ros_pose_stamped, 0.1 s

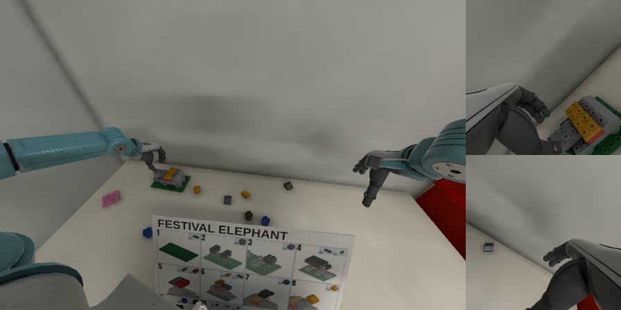R 526 -178 260, 0 0 -100, 100 0 0, 96, tips 15 -12 123, 21 106 124, 4 106 125. L 468 529 113, 0 0 -100, -98 -22 0, 41, tips 15 -18 124, 24 -75 125, 6 -74 125. Base. Camera 148 34 585, 70 30 -65, 40 -92 0
right_pose: {position: {x: 0.5260, y: -0.1778, z: 0.2595}, orientation: {x: -0.707, y: -0.707, z: 0.000, w: 0.000}}
right_gripper: {position: 0.0960}
right_thumb: {thumb_x: 0.0150, thumb_y: -0.0120, thumb_z: 0.1231}
right_index: {index_x: 0.0212, index_y: 0.1056, index_z: 0.1242}
right_middle: {middle_x: 0.0040, middle_y: 0.1063, middle_z: 0.1253}
left_pose: {position: {x: 0.4678, y: 0.5285, z: 0.1131}, orientation: {x: -0.781, y: 0.624, z: 0.000, w: 0.001}}
left_gripper: {position: 0.0412}
left_thumb: {thumb_x: 0.0150, thumb_y: -0.0183, thumb_z: 0.1241}
left_index: {index_x: 0.0242, index_y: -0.0747, index_z: 0.1250}
left_middle: {middle_x: 0.0064, middle_y: -0.0744, middle_z: 0.1248}
base: {forward: 0.0000, left: 0.0000, turn_left: 0.000}

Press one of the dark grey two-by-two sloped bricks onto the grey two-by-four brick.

left_pose: {position: {x: 0.4679, y: 0.5285, z: 0.1129}, orientation: {x: -0.781, y: 0.625, z: 0.000, w: 0.001}}
left_gripper: {position: 0.0463}
left_thumb: {thumb_x: 0.0150, thumb_y: -0.0113, thumb_z: 0.1260}
left_index: {index_x: 0.0222, index_y: -0.0837, index_z: 0.1270}
left_middle: {middle_x: 0.0054, middle_y: -0.0654, middle_z: 0.1218}
base: {forward: -0.0002, left: 0.0000, turn_left: 0.000}
